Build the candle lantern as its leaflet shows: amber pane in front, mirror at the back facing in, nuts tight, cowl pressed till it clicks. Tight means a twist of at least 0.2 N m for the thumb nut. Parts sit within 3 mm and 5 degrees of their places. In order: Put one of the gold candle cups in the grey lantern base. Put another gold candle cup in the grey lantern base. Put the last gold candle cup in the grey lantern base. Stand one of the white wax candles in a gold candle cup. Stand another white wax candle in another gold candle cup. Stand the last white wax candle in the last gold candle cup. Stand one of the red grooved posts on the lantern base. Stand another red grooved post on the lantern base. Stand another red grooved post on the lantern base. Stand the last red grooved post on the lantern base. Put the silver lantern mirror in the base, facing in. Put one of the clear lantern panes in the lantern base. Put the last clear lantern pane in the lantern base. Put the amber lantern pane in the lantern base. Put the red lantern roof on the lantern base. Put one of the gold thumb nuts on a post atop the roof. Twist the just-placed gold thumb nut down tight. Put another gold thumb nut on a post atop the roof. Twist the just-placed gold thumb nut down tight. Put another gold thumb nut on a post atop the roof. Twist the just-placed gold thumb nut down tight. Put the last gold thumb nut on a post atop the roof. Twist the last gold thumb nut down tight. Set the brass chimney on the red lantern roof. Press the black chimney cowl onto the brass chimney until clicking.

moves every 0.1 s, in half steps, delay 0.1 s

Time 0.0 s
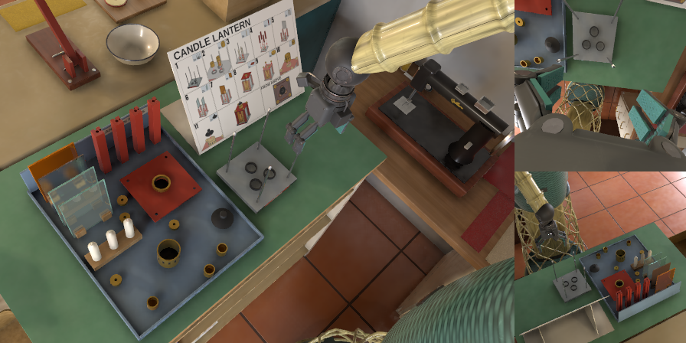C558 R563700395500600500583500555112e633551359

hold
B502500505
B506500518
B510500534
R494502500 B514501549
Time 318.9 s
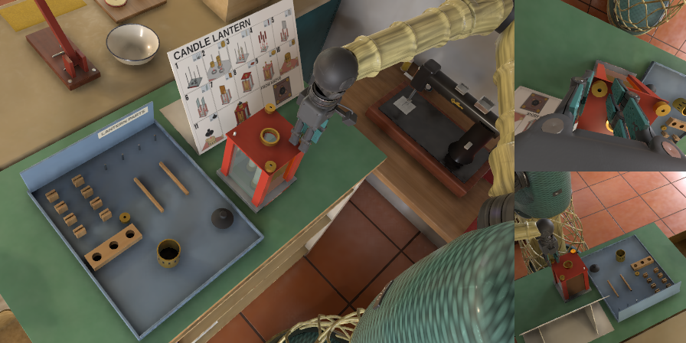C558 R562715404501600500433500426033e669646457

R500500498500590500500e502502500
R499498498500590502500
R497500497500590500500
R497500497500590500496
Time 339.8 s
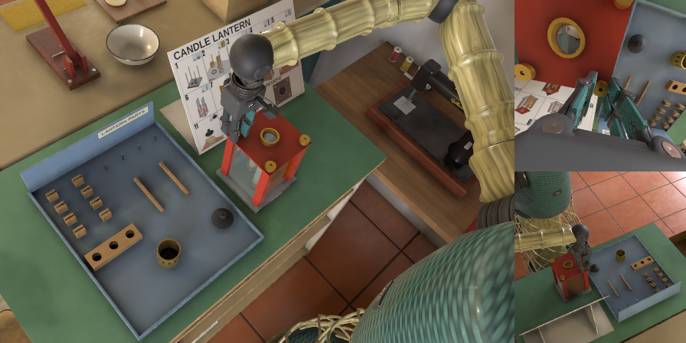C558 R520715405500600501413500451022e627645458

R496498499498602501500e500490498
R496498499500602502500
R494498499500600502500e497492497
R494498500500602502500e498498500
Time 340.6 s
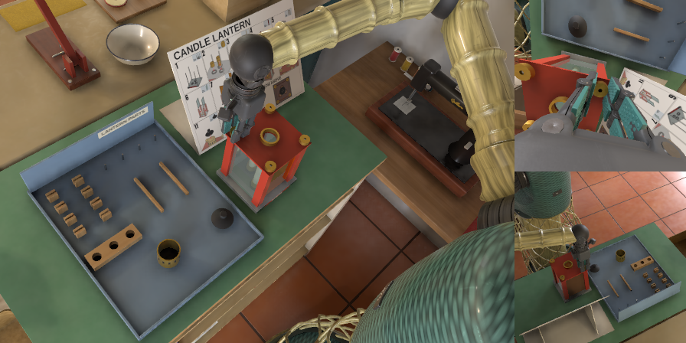C558 R520715405500600500441500581021e627641457

R494498500500602502500e502496500
R494498500500602502500
R494498500500602502500e499490498
R494498500500600502500
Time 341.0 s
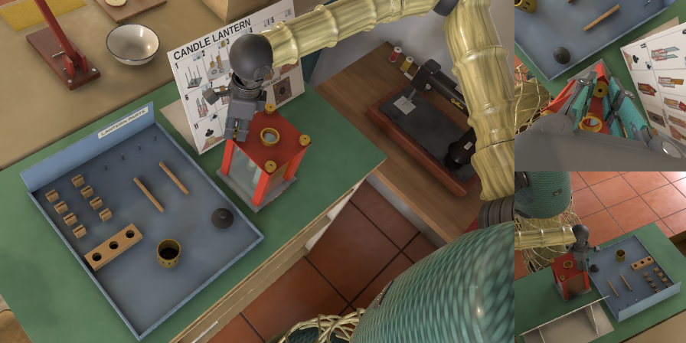C558 R520715405500600500515500599021e627639457

R494498500500602502500e500490498
R494498500500602502500
R494498500500602502500e500490498
R494498500501600502500e499492498
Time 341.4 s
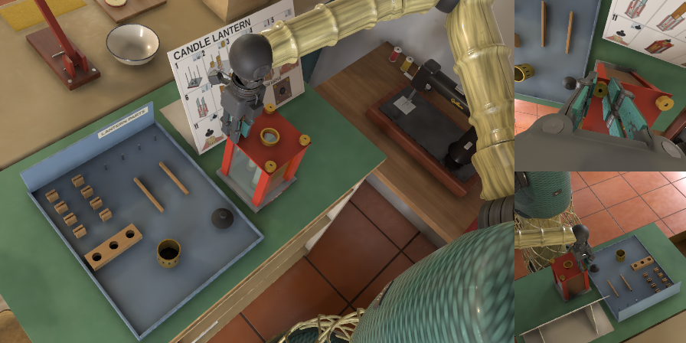C558 R520715405500600500586500552021e627636456

R494498500500602502500
R494498500500602502500e500488498
R494498500501598502512
R494498500501540502500e500500500
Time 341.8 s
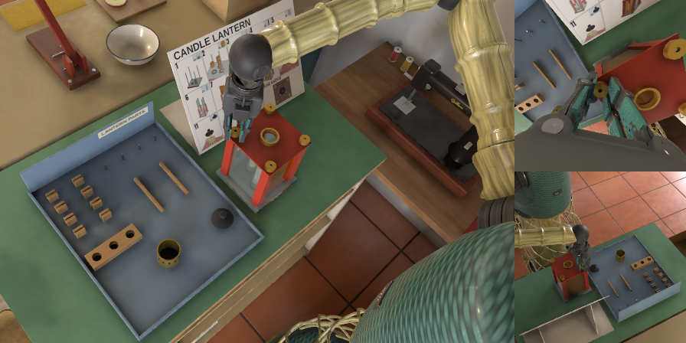C558 R520715405500600500599500487021e627634456

R494498500500456502500
R500502500500410500500e503512503
R502498500502400500500
R500498498502400500500e501510502
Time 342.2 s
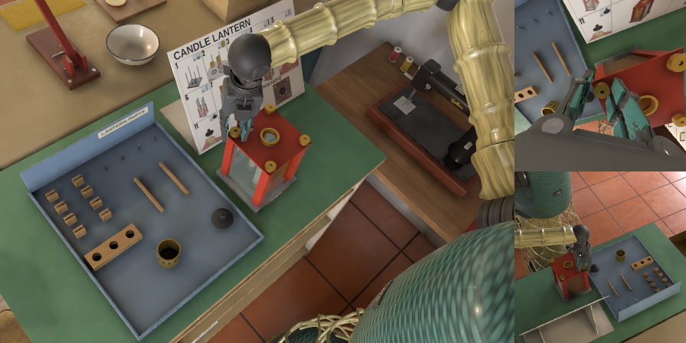C558 R520715405500600500598500520033e627635456

R499498498502398500500e501518504
R499502498500398498500
R500502500500400498500e500510502
R500498500502400500500
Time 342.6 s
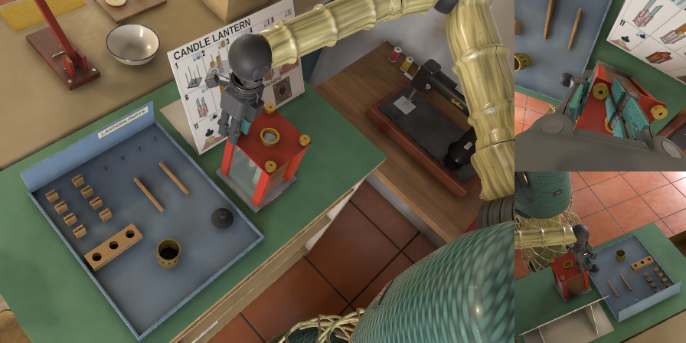C558 R519715405500600500556500583033e627637456

R500498498502400500500e501512502
R500500498500400498500
R500502500500398498500e498512501
R498500500502398500500
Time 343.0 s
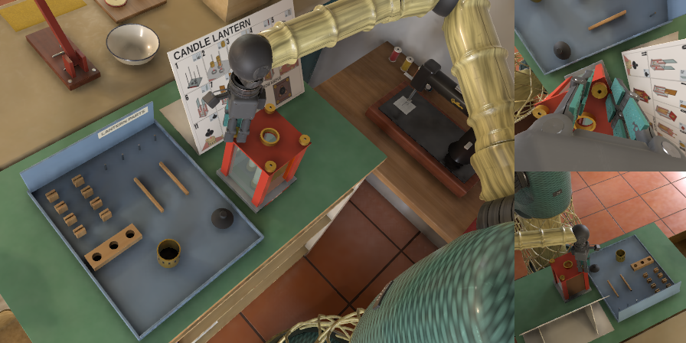C558 R520715405500600500482500598033e627639457

R500500500502400500500e501512502
R500498498500400500500
R500500498500400500500e501512502
R500500500502398500500e500514502
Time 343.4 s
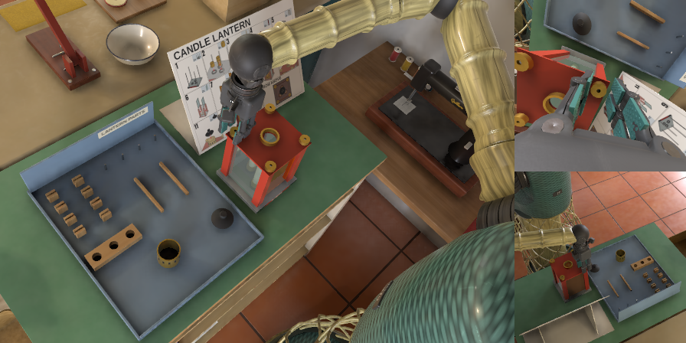C558 R520715405499600500418499557033e627641457

R500500500502400499500
R500498498502400499500e500510502
R499498498500398500500
R500500500500398500500e503512503
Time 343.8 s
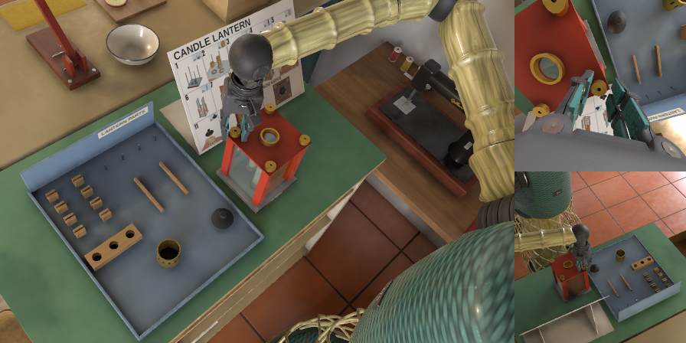C558 R519715405499600500404499473033e627644458

R500500500502400500500
R500502498502400499500e500508502
R499500498502400499500
R498500500500398500500e500508500
